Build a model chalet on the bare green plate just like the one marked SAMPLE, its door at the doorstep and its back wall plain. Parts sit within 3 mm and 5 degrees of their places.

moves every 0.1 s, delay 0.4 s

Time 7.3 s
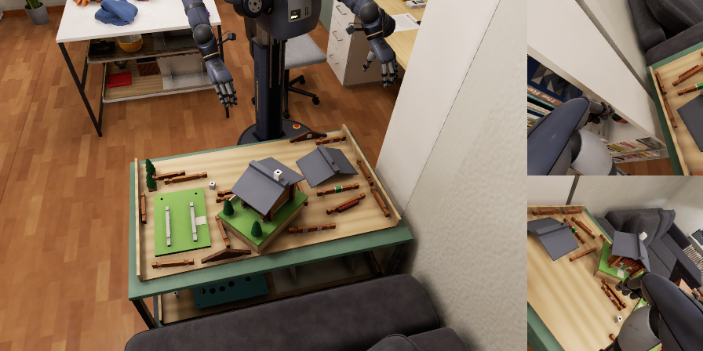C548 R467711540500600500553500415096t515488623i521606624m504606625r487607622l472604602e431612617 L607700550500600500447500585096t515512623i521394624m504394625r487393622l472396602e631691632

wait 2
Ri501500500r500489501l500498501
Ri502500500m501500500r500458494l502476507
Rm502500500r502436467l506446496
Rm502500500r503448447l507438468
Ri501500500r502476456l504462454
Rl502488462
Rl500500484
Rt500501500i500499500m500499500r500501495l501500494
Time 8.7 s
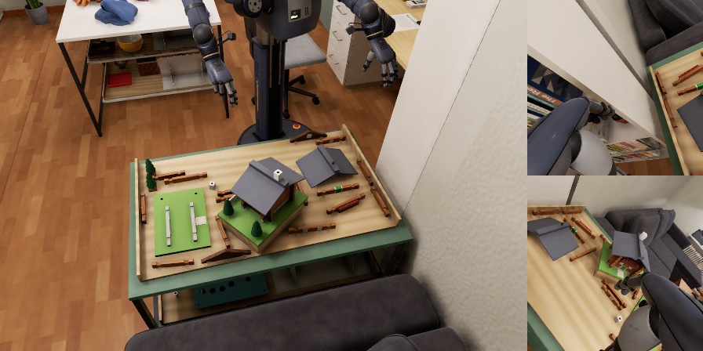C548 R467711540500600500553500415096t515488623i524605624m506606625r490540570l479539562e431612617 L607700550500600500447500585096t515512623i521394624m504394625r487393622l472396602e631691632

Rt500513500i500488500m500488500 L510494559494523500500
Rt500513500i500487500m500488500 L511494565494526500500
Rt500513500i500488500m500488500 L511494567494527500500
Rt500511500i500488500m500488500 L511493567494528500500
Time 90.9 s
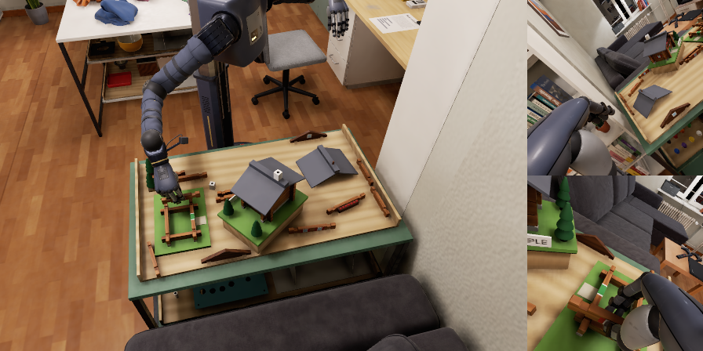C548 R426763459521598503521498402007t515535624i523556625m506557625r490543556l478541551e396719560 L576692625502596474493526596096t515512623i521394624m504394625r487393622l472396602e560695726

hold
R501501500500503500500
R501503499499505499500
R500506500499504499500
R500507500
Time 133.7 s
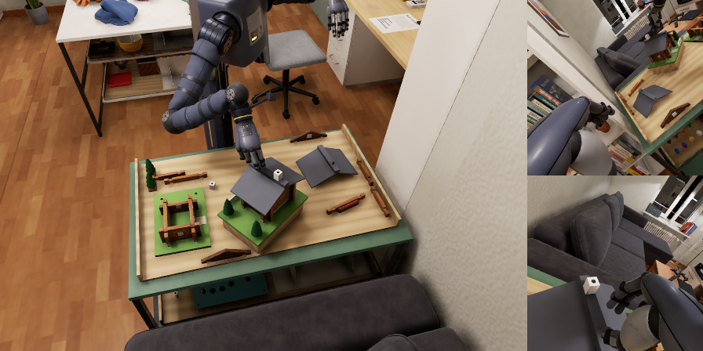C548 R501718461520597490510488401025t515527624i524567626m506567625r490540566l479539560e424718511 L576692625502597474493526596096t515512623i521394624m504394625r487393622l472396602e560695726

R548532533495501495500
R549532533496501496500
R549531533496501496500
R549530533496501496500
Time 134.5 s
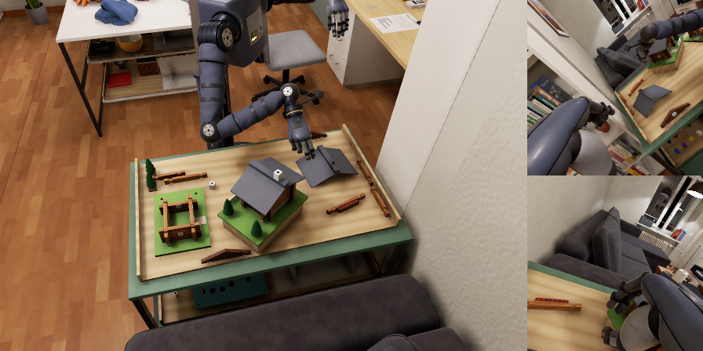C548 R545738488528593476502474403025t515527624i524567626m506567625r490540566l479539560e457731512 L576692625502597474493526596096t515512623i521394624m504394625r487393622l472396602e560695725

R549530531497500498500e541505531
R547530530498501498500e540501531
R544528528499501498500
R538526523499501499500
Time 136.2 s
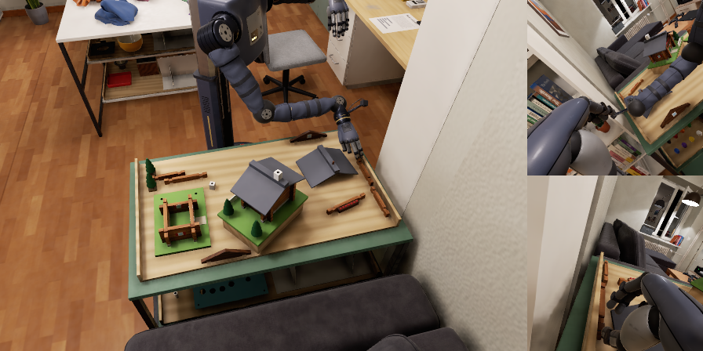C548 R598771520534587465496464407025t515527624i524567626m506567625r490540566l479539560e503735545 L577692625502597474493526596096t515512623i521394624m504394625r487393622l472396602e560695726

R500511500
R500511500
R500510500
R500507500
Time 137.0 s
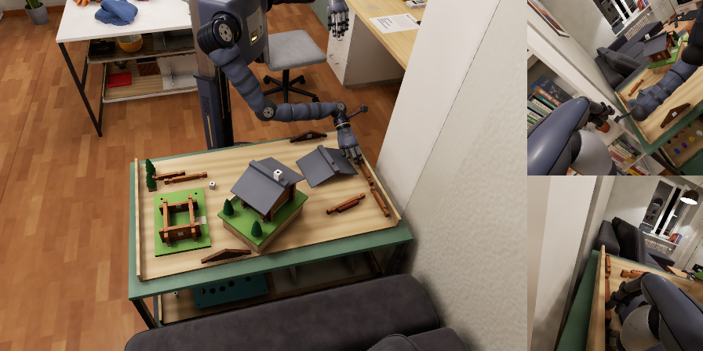C548 R598779520533587464495464407025t515527624i524567626m506567625r490540566l479539560e505735548 L577692625502597474493526596096t515512623i521394624m504394625r487393622l472396602e560695726

R499502502t501503499i499497499m500499499r500500499l500500499
R498502508t501506498i499496498m500498498r500500497l500500497
R497502513i499495498l501500497
R496502517t500505499i499492498m500497499r500500497
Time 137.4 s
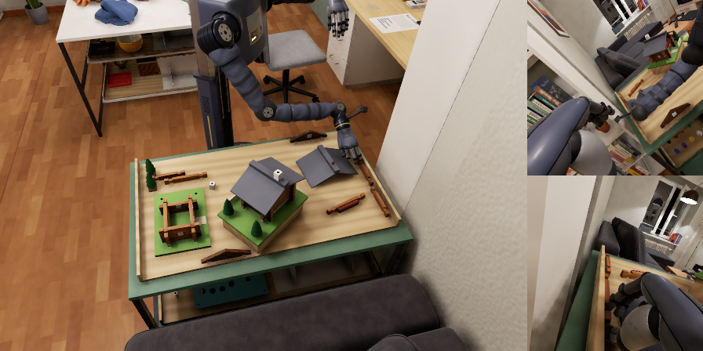C548 R598779520533587464494464407015t515532624i524562626m506561626r490540566l479539560e504735548 L576692625502596474493526596096t515512623i521394624m504394625r487393622l472396602e560695726

R495501520r500500497l501501497
R495501522t500503499e500501505
R495502523i498493498r500500497e502499501
R495502524r500501497l500500498e503499501
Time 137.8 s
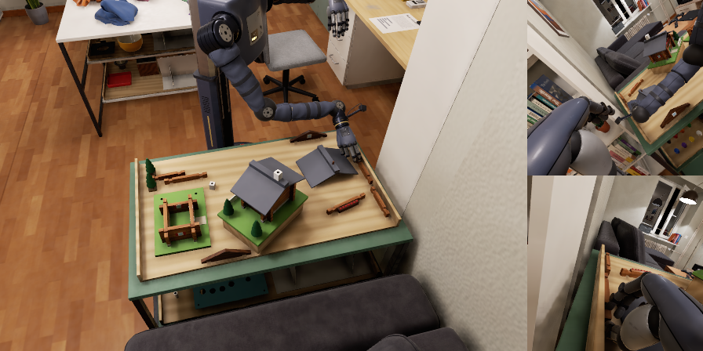C548 R597779523533587464494464407011t515535623i525563626m506559624r490540563l479539557e504736549 L576692625502597474493526596096t515512623i521394624m504394625r487393622l472396602e560695726

R494502525l500501498e503499502
R494502527e503498503
R493502527r500501499l500501499e504498504
R493502527l500501499e505498504
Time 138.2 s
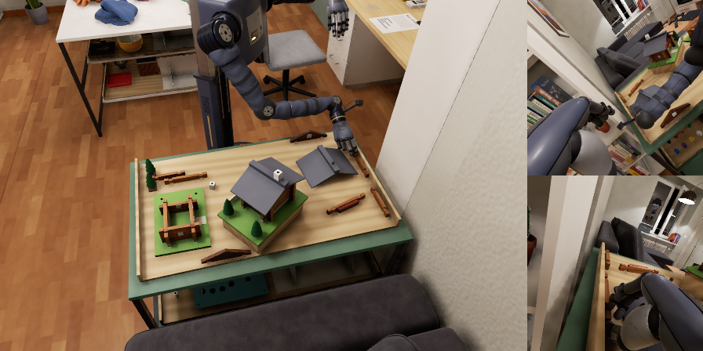C548 R596779531533587464494464407010t515535623i525563626m506557624r490540560l479540555e504736551 L576692625502596474493526596096t515512623i521394624m504394625r487393622l472396602e560695726

R492502525501498501500r500501499e501500502
R488502522501495501500e492505497
R484502516500491501500
R481502512500488500500
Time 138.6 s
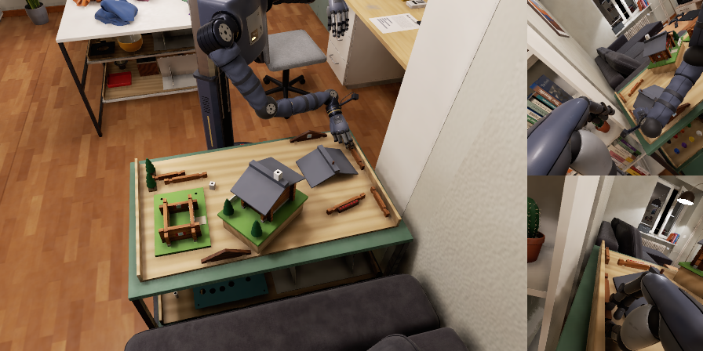C548 R593779543533587464494463407010t515535623i524563626m506557623r490541558l479541553e505735552 L576692625502596474493526596096t515512623i521394624m504394625r487393622l472396602e560695726

R480502508501487500500
R481501506501488501500
R483502505500489501500
R485502504500490500500
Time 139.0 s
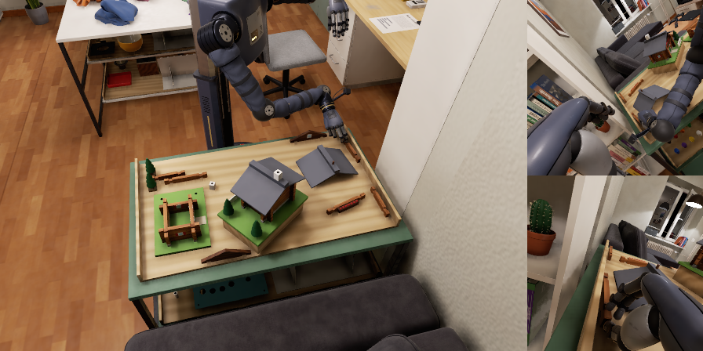C548 R588779552536587467503463407010t515535623i524562626m506557623r490542557l478541552e502737550 L577692625502596474493526596096t515512623i521394624m504394625r487393622l472396602e560695726

R488502504500493500500t500502500i500497499
R494503504t500499500i500499500 L500500500
R498501503500499501500t500498500i500501500m500502500
R499497502t500496500i499502500m500503500
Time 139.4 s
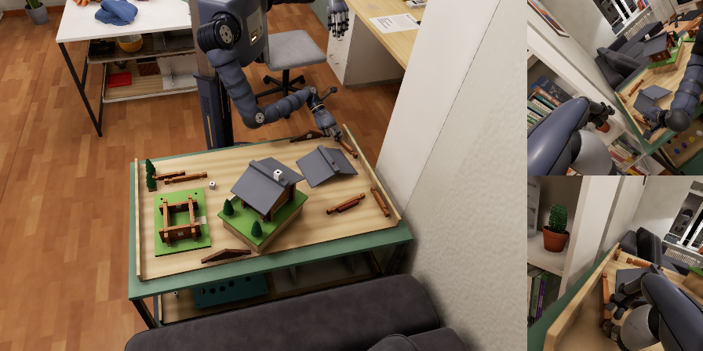C548 R581779554541587474519463409010t515535623i524562626m506557623r490542557l478541552e492740543 L576692625502596474493526596096t515512623i521394624m504394625r487393622l472396602e560695726

R499493501t500496500i499503499m500505500
R500488500t500497500i500504499m500505500
R500488500t500497501i500502500m500505501r500498503l500499503e503497496
Rt500497501m500504501r500499506
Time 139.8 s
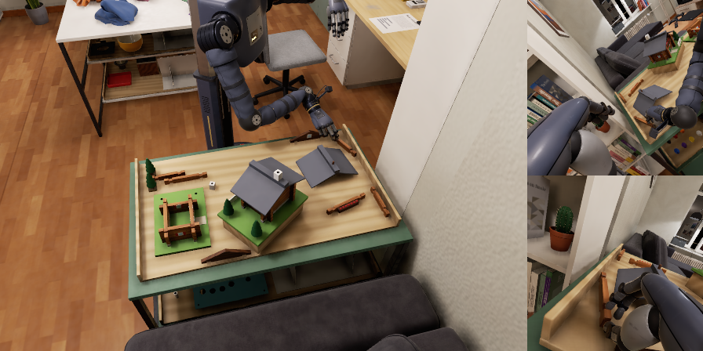C548 R578779556542587476523463410012t515534623i524564626m506558623r490542557l478541552e489741540 L576692625502596474493526596096t515512623i521394624m504394625r487393622l472396602e560695726

Rm500503501
R500500500t501498500m500502501r500500504l500500502
hold
R501497499500498500500t501501500i500498500r500500503l501499504
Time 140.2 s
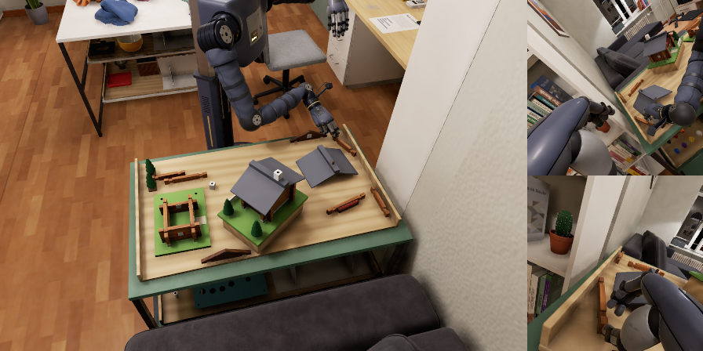C548 R578775556542587476523464410020t514530623i524567625m506563624r490541558l478541553e489740539 L576692625502596474493526596096t515512623i521394624m504394625r487393622l472396602e560695726

R502492499501495502500t500506499i500496499m500498499r500500501l501499502
R503488497502490504500t500502500m500497500r500500502l501499503
R504487495502484507500t500501500m500499500
R505488494504479511500t500504499i499497499m500498499r500500498l500500499
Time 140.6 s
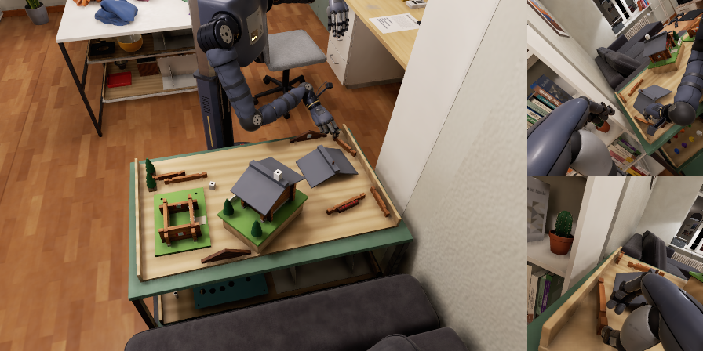C548 R578774556542587476524464410024t515527624i524567626m506566625r490540564l478540556e490740539 L577692625502596474493526596096t515512623i521394624m504394625r487393622l472396602e560695726

R506489494506476515500t500499500i500501500m499500500r499500500l500500501e500481465
R507490494506474517500t500503499i500499500m500498499r500500499l500500499e504477466
R507492494505474518500t500503499m500498500r500500497l500500498e508476471
R507494495504474519500r500500497l501500497e511476476
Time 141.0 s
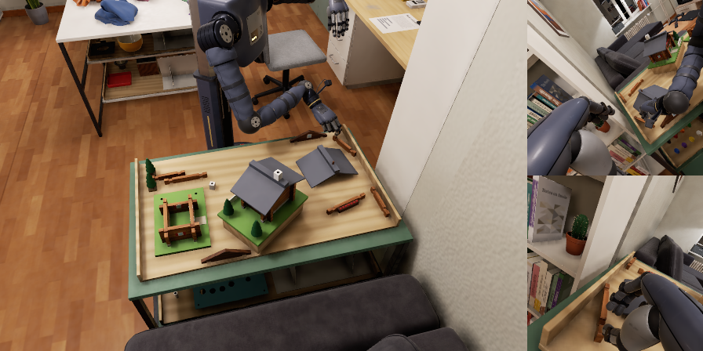C548 R580770555538591486543469415018t515530624i524563625m506564625r490540566l479539559e488738532 L577692625502596474493526596096t515512623i521394624m504394625r487393622l472396602e560695726

R507495496501474518500i500499500r500500497e515476481
R507497496498472515500t500496502i500501501m500501501r500500503l500500503
R506499496495471512500t500500501i500499500m500499500r500500502l500500502
R505499496493470505500t500497502i500501501m500501501r500500503l500500503
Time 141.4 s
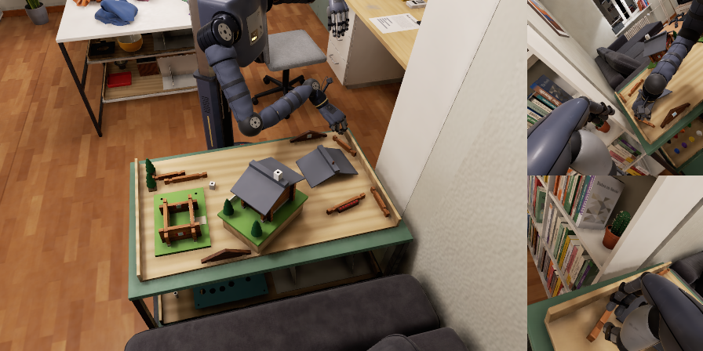C548 R581767553515599504577491436013t515534623i524562625m506562624r490540564l479539557e490729519 L577692625502596474493526596096t515512623i521394624m504394625r487393622l472396602e560695726

R503500497493470498500
R501502497493470493500
R500503496494471489500t500499500
R500505496496471487500
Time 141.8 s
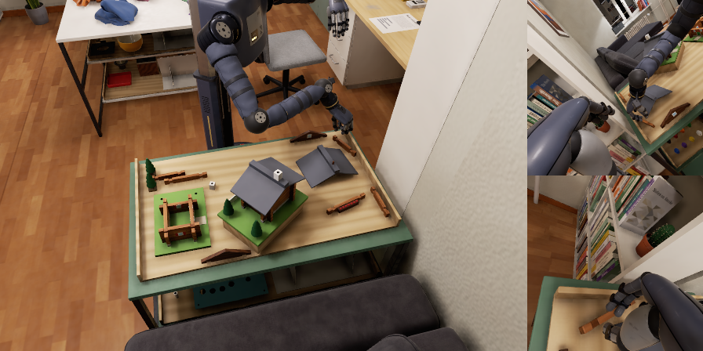C548 R584765551493600501596507473014t515533624i524562625m506562625r490540565l479539559e496719512 L577692625502597474493526596096t515512623i521394624m504394625r487393622l472396602e560695726

R500507496498471487500e482487482
R500507495498474489500
R501508495498478492500
R501509496498483496500
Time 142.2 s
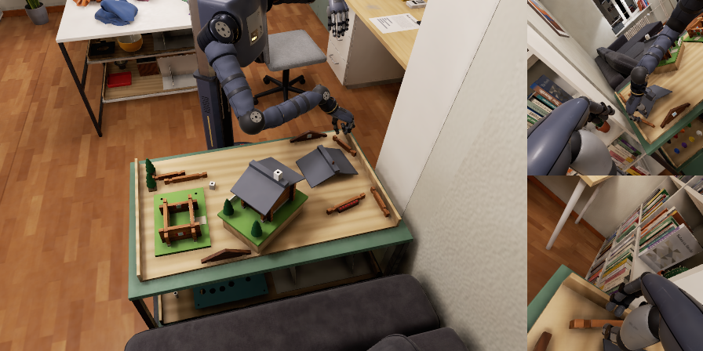C548 R585766550507599490598495517017t515531625i524563626m506563625r490540566l479539560e492715506 L577692625502596474493526596096t515512623i521394624m504394625r487393622l472396602e560695726

R502508495498489498500
R502506497499494499500
R501503499
hold
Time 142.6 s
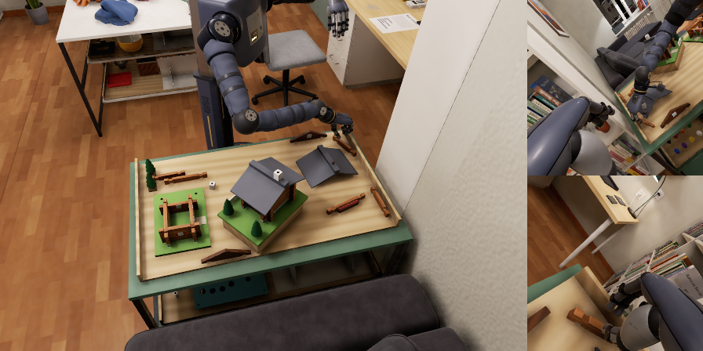C548 R586769548523597492586484549017t515531624i524563626m506563625r490540566l479539560e487709500 L576692625502596474493526596096t515512623i521394624m504394625r487393622l472396602e560695726

hold
R500506501500499500500
R500512501
R500515500
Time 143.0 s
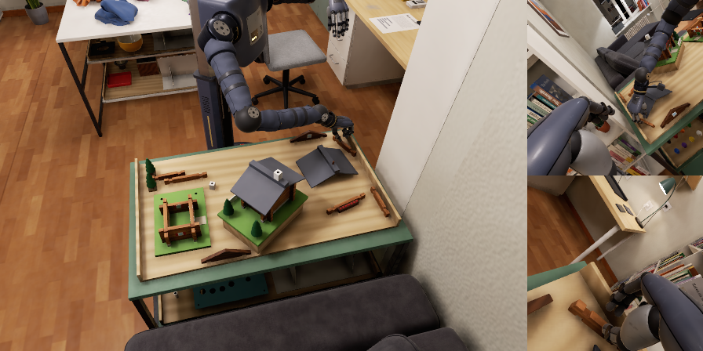C548 R586772547526596493579483558017t515531624i524563626m506563625r490540566l479539560e489706498 L577692625502597474493526596096t515512623i521394624m504394625r487393622l472396602e560695726

R500515500t500505500i500494500m500496500
R500511500m500495500
R500507500t500505500i500494499m500495500
Rt500502499m500499499
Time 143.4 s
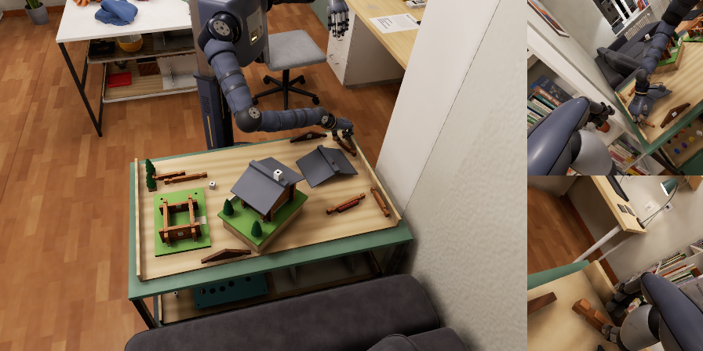C548 R587775547526596493579483559017t515531624i524563626m506563625r490540566l479539560e489707499 L577692625502597474493526596096t515512623i521394624m504394625r487393622l472396602e560695726

Rt501509497i499495498m500497498r500500499l500500498
Rt502516494i498492497m500495497r500500497
Rt502517494i498491497m500493497l501500497
R500499500r500500497
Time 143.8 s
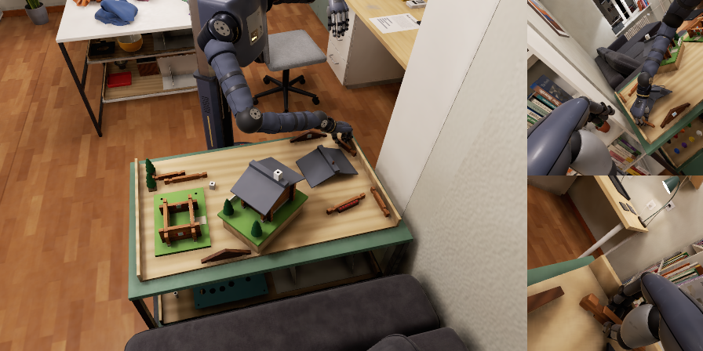C548 R587779547526596493579483559010t515534625i524558626m506559626r490540566l479539560e490709501 L577692625502597474493526596096t515512623i521394624m504394625r487393622l472396602e560695726

R500491500r500500497l501501497
R499483500500501500500r500500497
R493479500500507500500r500500497l500500498
R486478499499515500500r500500497l500500498
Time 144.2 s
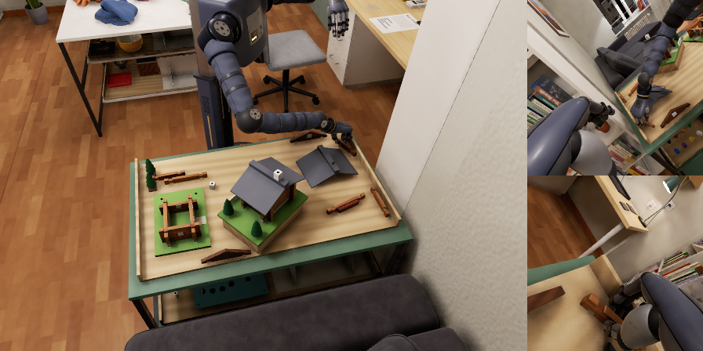C548 R587779547526596493579483559007t515536624i524558626m507558625r490540563l479539557e490709501 L577692625502597474493526596096t515512623i521394624m504394625r487393622l472396602e560695726

R476477496498522498500
R468476494497528497500r500501498l500501498
R463478492495531496500e468521507
R462480491494531495500
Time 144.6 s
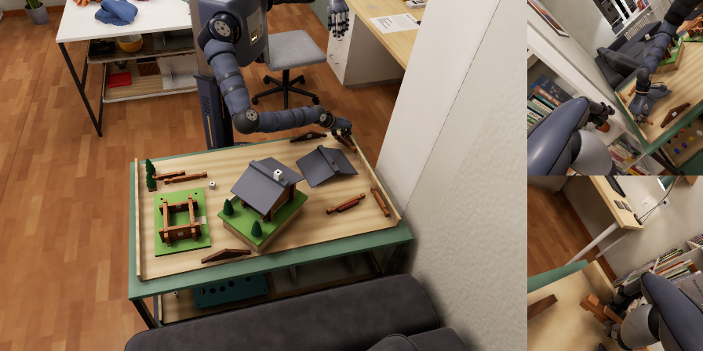C548 R586774547526596492581483556007t515536624i524558626m507558625r490540560l479540555e487709499 L577692625502597474493526596096t515512623i521394624m504394625r487393622l472396602e560695726

R461482490494531496500t502516494r499501499l500501499
R460484490495532498500
R461486489496532499500
R462489488497532501500r500501499e499516516
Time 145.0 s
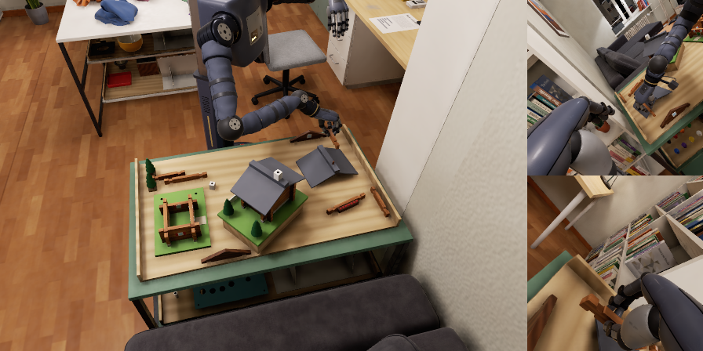C548 R571762544523594476597480517007t515536624i524558626m507558625r491541558l479541552e473718501 L576692625502596474493526596096t515512623i521394624m504394625r487393622l472396602e560695726

R464491486500532502500e502514515
R466493485502531502500e501513514
R472497486504527502500e499511512
R478499488504522502500e497510512
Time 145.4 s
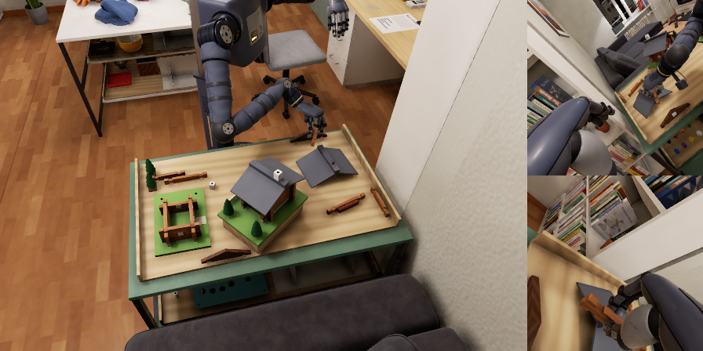C548 R553756538512592462593476473007t515536624i524558626m507558625r490541557l478541551e466725507 L576692625502596474493526596096t515512623i521394624m504394625r487393622l472396602e560695726

R482499490504520501500e486525533
R479500486505523500500e474540562
R472504479506528500500e472540575
R465508471505530500500e476527564
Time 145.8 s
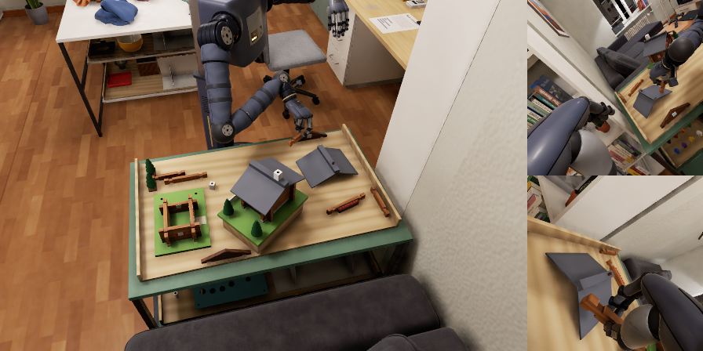C548 R541753533497593464576479439007t515536624i524558626m507558625r490542556l478542551e465731512 L577692625502597474493526596096t515512623i521394624m504394625r487393622l472396602e560695726

R461511466504530499500e479515549
R458511461502522499500e473508542
R454510458500512500500e466502535
R450508458499505501500e457494516
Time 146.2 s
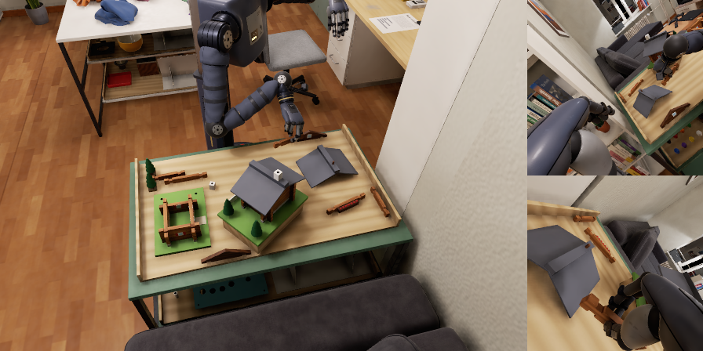C548 R529753525485596478545487412007t515536624i524558626m507558625r490542556l478542551e456744534 L576692625502596474493526596096t515512623i521394624m504394625r487393622l472396602e560695726

R449504459e451486500
R449501459e449481494
R448498460e450478496
R447496462e453476500
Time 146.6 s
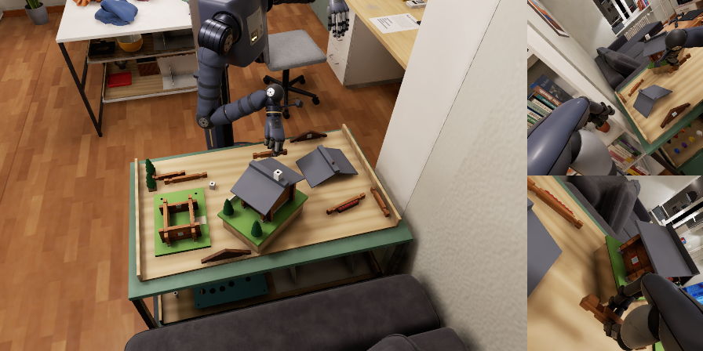C548 R509758509481597486518490402007t515536624i524558626m507558625r490542556l478542551e444748552 L577692625502597474493526596096t515512623i521394624m504394625r487393622l472396602e560695726

R447494464e457474503
R446494465
R446494465
R445496465
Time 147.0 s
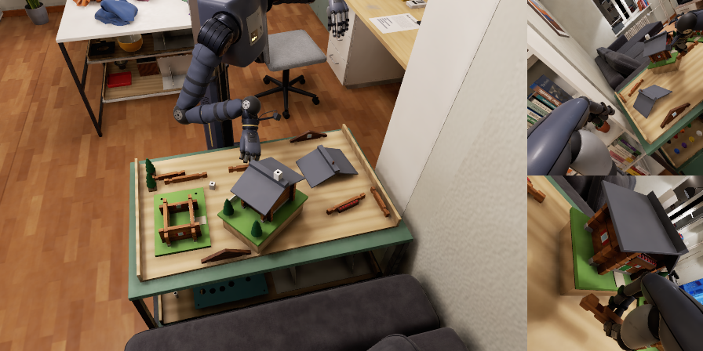C548 R487758491481597486518489402007t515536624i524558626m507558625r490542556l478542551e423741552 L577692625502597474493526596096t515512623i521394624m504394625r487393622l472396602e560695726

R444496466
R444498469
R446500471
R452504476e490489508
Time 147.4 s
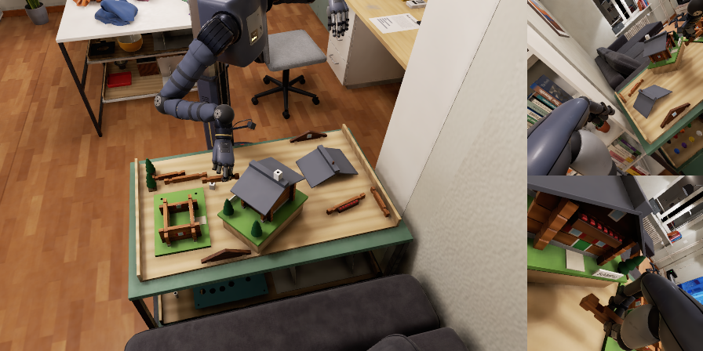C548 R466756478481597486518489402007t515536624i524558626m507558625r490542556l478542551e406729554 L576692625502596474493526596096t515512623i521394624m504394625r487393622l472396602e560695726

R460506482e497498509
R471509489t503516495r500501499e499500508
R481509495e499499506
R490506498
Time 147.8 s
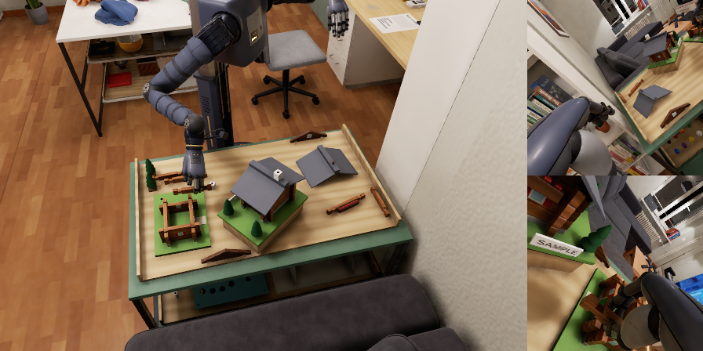C548 R440755463481597486518489402007t515536624i524558626m507558625r490542556l478542551e396720557 L576692625502596474493526596096t515512623i521394624m504394625r487393622l472396602e560695726

hold
hold
hold
R500501501499498499500e501502504
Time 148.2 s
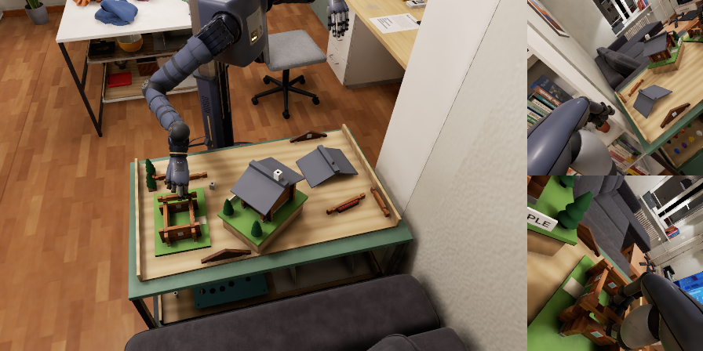C548 R428759459481597485518489402007t515536624i524558626m507558625r490543556l478542551e395719560 L576692625502597474493526596096t515512623i521394624m504394625r487393622l472396602e560695726

R499503502499496498500e502504508
R499505501499497498500e505507508
R500506500e507509505
R501508500e506507503
R500508501e504504502
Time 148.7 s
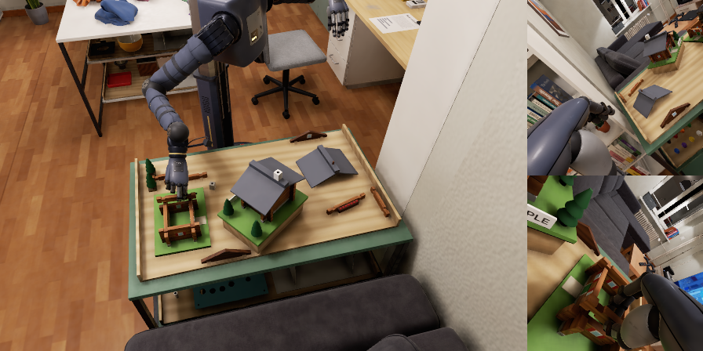C548 R428759459481597484519488403007t515536624i524558626m507558625r490543556l478542551e395719561 L577692625502597474493526596096t515512623i521394624m504394625r487393622l472396602e560695726

R500507500e503503502
R500505500
R500503500
hold
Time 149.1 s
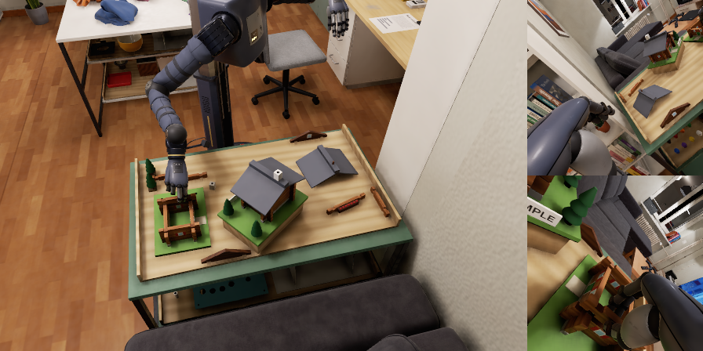C548 R428762459484597483522487403007t515536624i524558626m507558625r490543556l478542551e397722564 L577692625502597474493526596096t515512623i521394624m504394625r487393622l472396602e560695726

hold
R500499500t502512496i499493498m499495498
Rt501504499i500498499m500498499
R500498500t500499500i500501500m500501500
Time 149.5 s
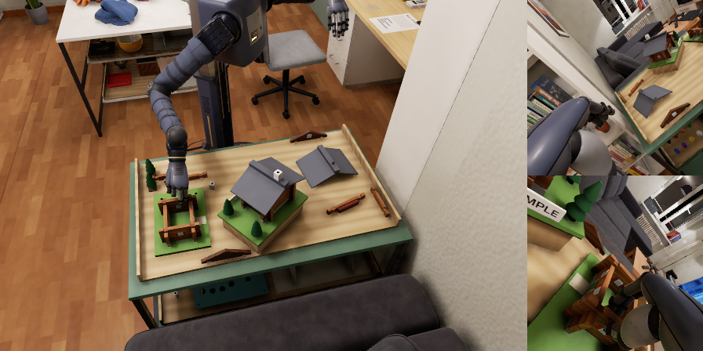C548 R428764459484597483522487403007t515536624i524558626m507558625r490543556l478542551e398723564 L576692625502596474493526596096t515512623i521394624m504394625r487393622l472396602e560695726

Rt500498500i500502500m500502500
R500498500t500497500i500503500m500504500
R500497500t500501500i499500500m500500499
R500493500t500496500i500505500m500504500r500500501
R502487499t500488500i500513500m500512501r500499502l500499504
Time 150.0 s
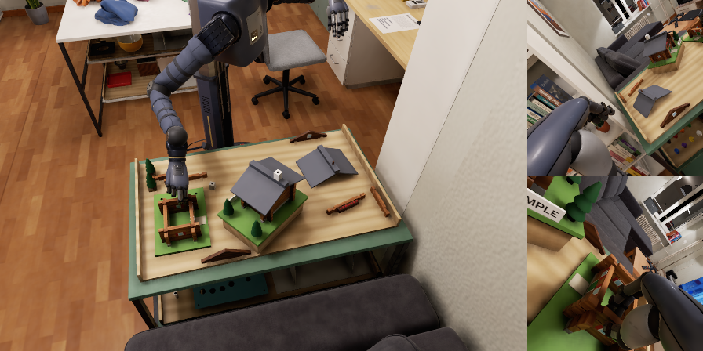C548 R428764459484597483522487403010t515534625i524559626m507559625r490543556l478542551e398723564 L576692625502597474493526596096t515512623i521394624m504394625r487393622l472396602e560695726

R510480496i500512500m500511501r500498506l500499503
R522474492r500499504l501498506
R535470485r500499506l501499504
R545469478501499500500r500499505l501499504
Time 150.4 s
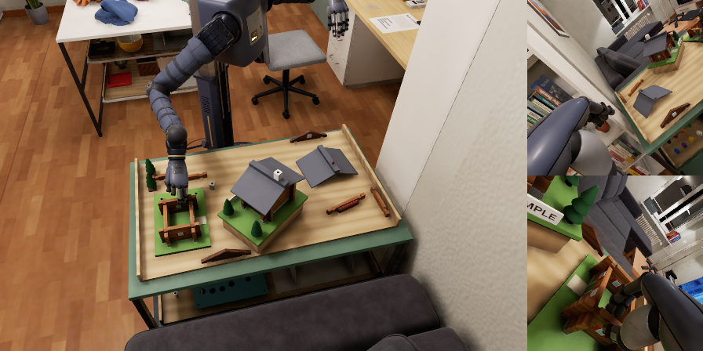C548 R428762459484597483522487403013t515533625i523561626m507561624r490543556l478542551e398722564 L577692625502597474493526596096t515512623i521394624m504394625r487393622l472396602e560695726

R551470473l500500502
R553473472501498500500l500500502e520493439
R554475471502498500500r500500501l500500501e523488439
R555476471502498499500e528484440
